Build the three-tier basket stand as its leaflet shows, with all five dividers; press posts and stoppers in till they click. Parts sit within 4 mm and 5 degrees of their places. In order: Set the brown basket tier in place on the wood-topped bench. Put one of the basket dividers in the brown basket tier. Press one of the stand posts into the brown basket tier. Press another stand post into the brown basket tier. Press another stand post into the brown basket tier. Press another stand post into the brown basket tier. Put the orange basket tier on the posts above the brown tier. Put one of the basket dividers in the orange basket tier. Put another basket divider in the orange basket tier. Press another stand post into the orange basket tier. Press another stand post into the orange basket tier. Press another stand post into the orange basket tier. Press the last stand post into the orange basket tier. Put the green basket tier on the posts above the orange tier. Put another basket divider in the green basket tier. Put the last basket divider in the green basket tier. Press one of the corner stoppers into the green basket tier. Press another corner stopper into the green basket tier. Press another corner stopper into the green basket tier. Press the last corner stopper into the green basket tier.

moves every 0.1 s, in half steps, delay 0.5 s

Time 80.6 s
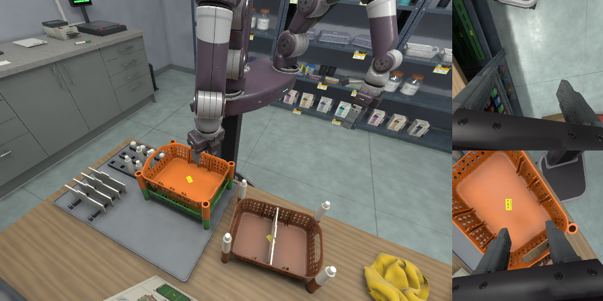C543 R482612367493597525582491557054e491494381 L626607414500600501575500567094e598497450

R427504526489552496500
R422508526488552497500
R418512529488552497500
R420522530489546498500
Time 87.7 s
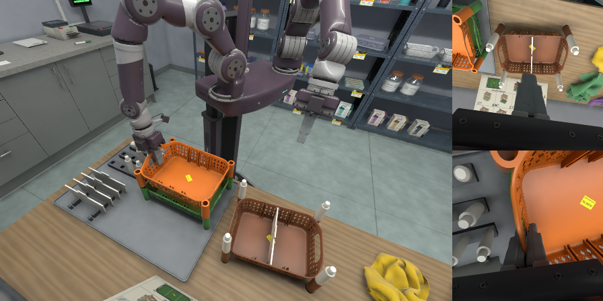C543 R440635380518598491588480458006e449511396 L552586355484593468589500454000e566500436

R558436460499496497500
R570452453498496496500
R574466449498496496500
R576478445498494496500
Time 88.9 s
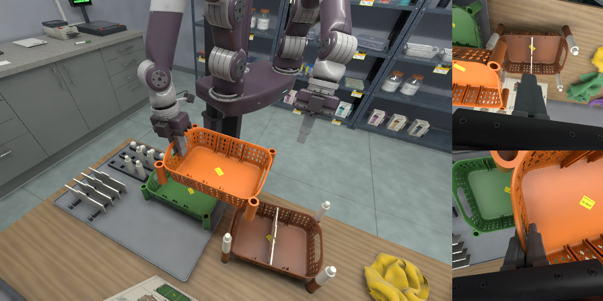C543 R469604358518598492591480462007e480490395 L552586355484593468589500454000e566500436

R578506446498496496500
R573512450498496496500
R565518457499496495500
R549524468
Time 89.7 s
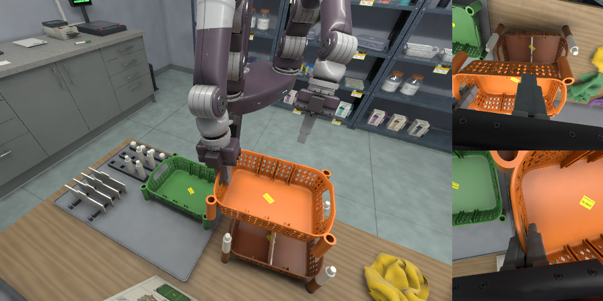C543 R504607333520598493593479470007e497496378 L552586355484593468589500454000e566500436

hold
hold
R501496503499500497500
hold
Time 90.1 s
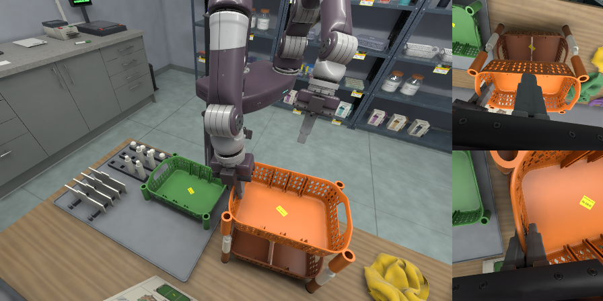C543 R510612329521598494593478470007e499499374 L552586355484593468589500454000e566500436

hold
hold
hold
hold
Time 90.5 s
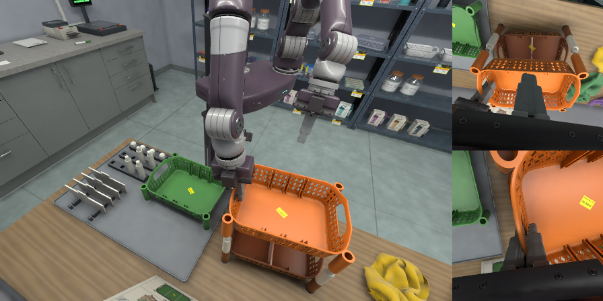C543 R510613329521598493593478471007e499500373 L552586355484593468589500454000e566500436

R500496504
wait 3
R502498504
R505502503
R505506503
R505508503
R505506503
R505506503
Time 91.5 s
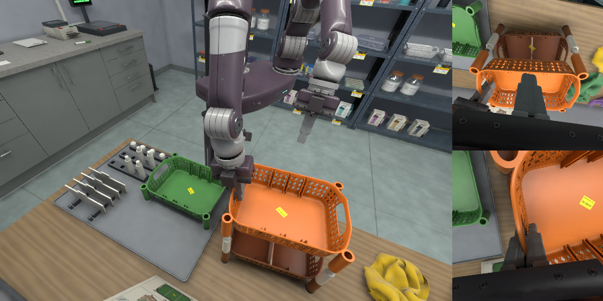C543 R510613329521597493593478471007e498500373 L552586355484593468589500454000e566500436

R502508504
R501508503
R499506502
R501508503499500497500
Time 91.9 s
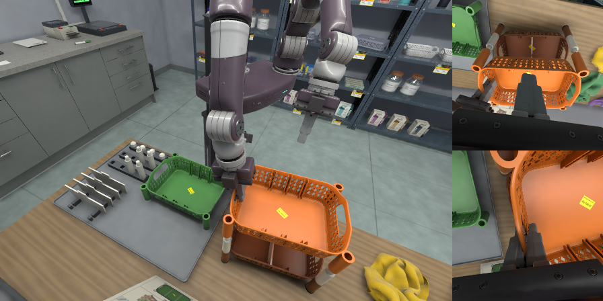C543 R510615329521598494593478471007e499501372 L552586355484593468589500454000e566500436

R501508503
R501508503
R501508503
R501506503
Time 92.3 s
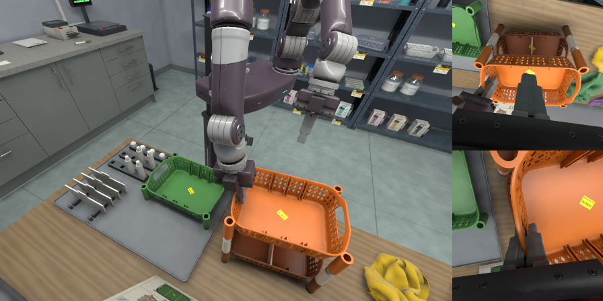C543 R511618329521598493593478471007e499503370 L552586355484593468589500454000e566500436

R501506503
R501508503
R501496503
hold
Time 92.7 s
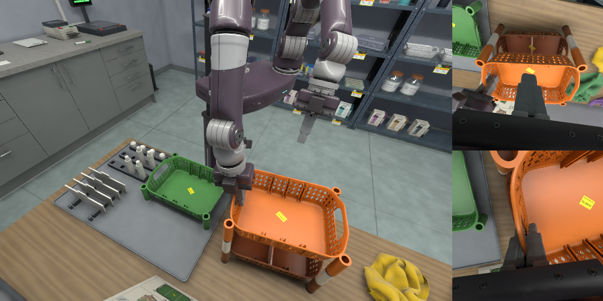C543 R511620329522597494593477471007e499504369 L552586355484593468589500454000e566500436

hold
hold
hold
hold
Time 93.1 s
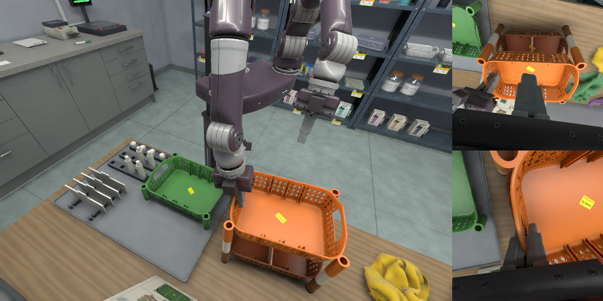C543 R511622329522597493593477471007e499505368 L552586355484593468589500454000e566500436

R501496503498500499540 L507498509
R501496503500500500540 L514498515
R501486503500500500540 L527498525
R501470503500500500540 L543498534
R502442504498500499540 L553498545
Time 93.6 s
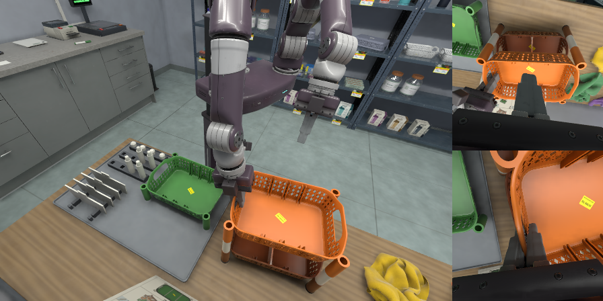C543 R511622329522597493593477471007e499505368 L552586355484593468589500454000e566500436

R497420505498498499532 L562498553
R472412509500494500500 L565498555
R444418513500488500500 L565498552
R408450518502478504500 L565500552
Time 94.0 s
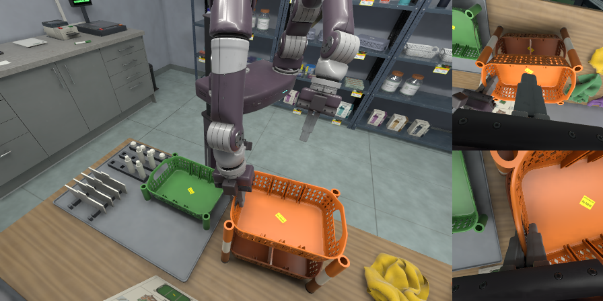C543 R511621329521598494593478471007e499504369 L556586358484593468589500454000e568498438

R383486522505470508500 L565500552
R373508523506464510500 L563500551
R371520526508462514464 L563498551
R373524527510460518500 L558500548
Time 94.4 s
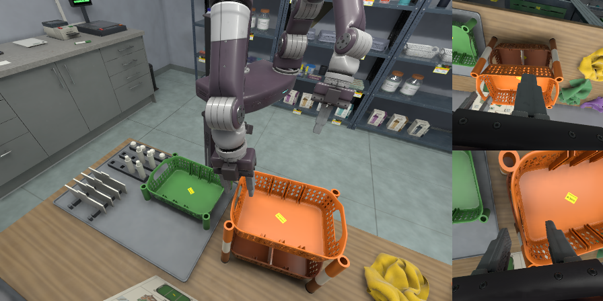C543 R509606330521597493594478473053e498495378 L569586368483593468589500454000e573494445

R372528529514458520500 L548500540
R370530528515458523500 L534500529
R368532527516458524500 L519500518
R368534527516456524500 L509498508
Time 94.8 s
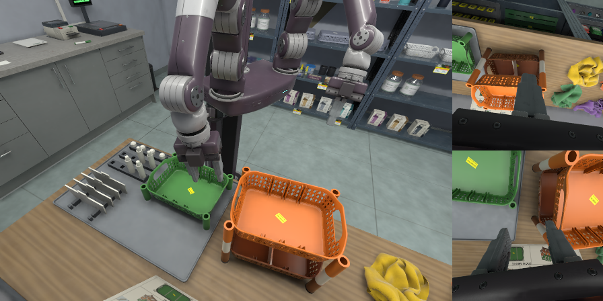C543 R486600333519598499598481493053e488494381 L583586378483593467589500454000e579491452

R371534526516456524500 L504498505
R372534525516456524500
R372534525516458524500
R372536525516458521500
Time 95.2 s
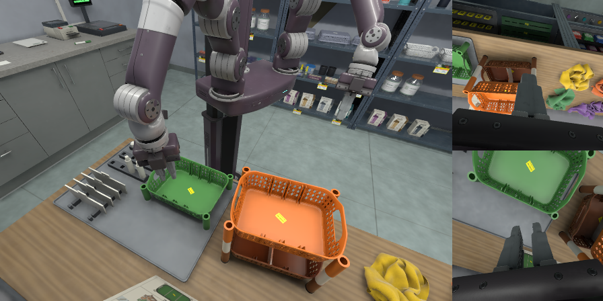C543 R458606339505599512597492522017e477500376 L593586386483593468589500454000e582490457

R373538523514460520500
R377540520512462519500
R378544521512462514500
R381548521512464512500
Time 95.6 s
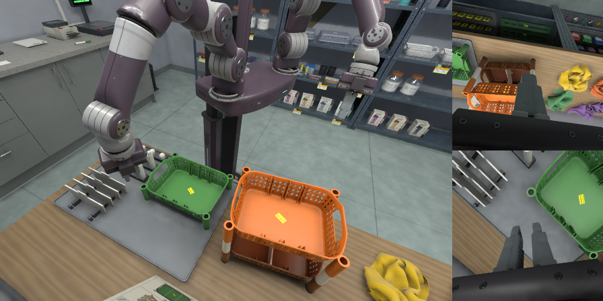C543 R430614344485596522585501552017e466509372 L594586387483593468589500454000e582490458

R387552519508468510500
R408554515505476508500
R430554512504482505500
R461544507
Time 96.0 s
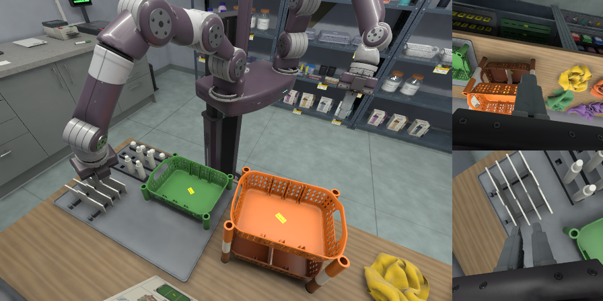C543 R403622349467591525566503575017e455521371 L594586387484593468589500454000e582490458

R484532504
R498516503499496502500
R501504503499498502500
hold
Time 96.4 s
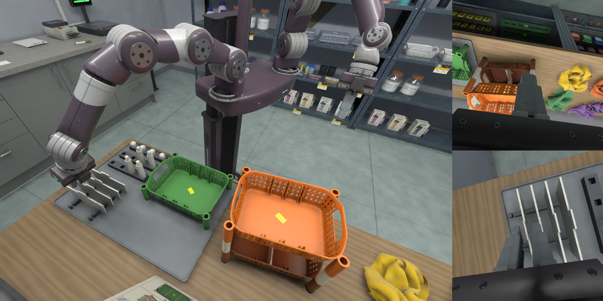C543 R379634352457587523548500588017e443537373 L594586387484593468589500454000e582490458

hold
hold
hold
R502498501
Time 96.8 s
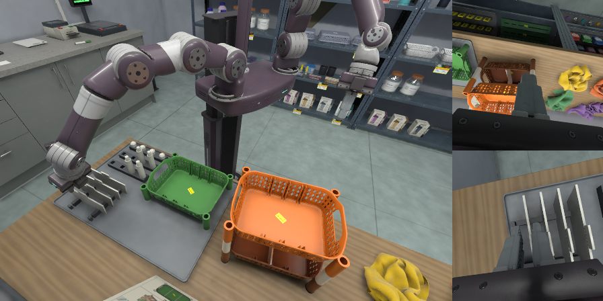C543 R374641353455587522543499590017e440545374 L594586387484593468589500454000e582490458

hold
R502498501
hold
R502498501
hold
R502504501
R502514504
R502532504
R501550503
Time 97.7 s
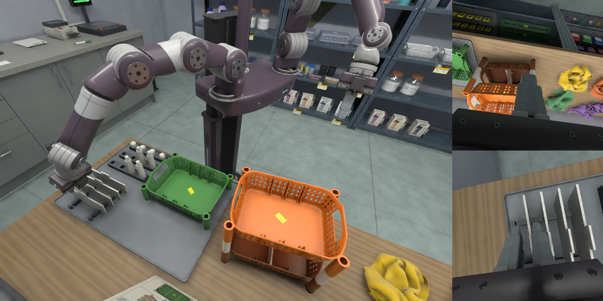C543 R374641353455587522544500590017e440545374 L594586387484593468589500454000e582490458

R501554503
R502540501
R502522501
hold
hold
